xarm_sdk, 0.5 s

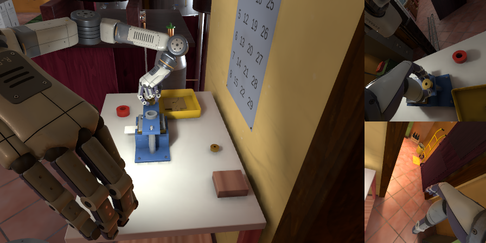R 624 -35 399, 0 0 -100, 100 0 0, 96, tips 15 -12 123, 21 106 124, 4 106 125, -13 107 122, -28 104 102. L 370 576 125, 1 -1 -100, 65 76 0, 22, tips 16 -28 124, 24 -66 125, 6 -64 125, -10 -43 56, -22 -41 51. Base. Camera 785 -161 598, -30 77 -56, 92 38 3
right.set_servo_cartesian([623.8, -35.0, 398.6, 180.0, 0.0, 90.0])
right.set_gripper_position(850)
right.move_thumb(15.0, -12.0, 123.1)
right.move_index(21.1, 105.6, 124.2)
right.move_middle(4.0, 106.3, 125.3)
right.move_ring(-12.5, 106.7, 121.6)
right.move_little(-28.1, 104.4, 102.2)
left.set_servo_cartesian([369.9, 576.5, 125.0, 179.8, 0.9, 139.2])
left.set_gripper_position(198)
left.move_thumb(15.6, -27.7, 124.0)
left.move_index(23.7, -65.5, 125.4)
left.move_middle(5.6, -64.4, 125.3)
left.move_ring(-10.1, -43.4, 55.8)
left.move_little(-21.7, -41.5, 51.1)
base.move(0.0, 0.0, 0.0)

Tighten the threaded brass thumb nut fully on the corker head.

right.set_servo_cartesian([623.8, -35.2, 398.6, 180.0, 0.0, 90.0])
left.set_servo_cartesian([370.7, 576.2, 124.5, 179.9, 0.2, 160.0])
left.set_gripper_position(333)
left.move_thumb(15.1, -18.5, 124.2)
left.move_index(23.9, -74.3, 125.8)
left.move_middle(6.4, -74.2, 125.7)
left.move_ring(-10.1, -41.4, 59.8)
left.move_little(-21.7, -41.5, 53.1)
base.move(0.1, 0.0, 0.0)
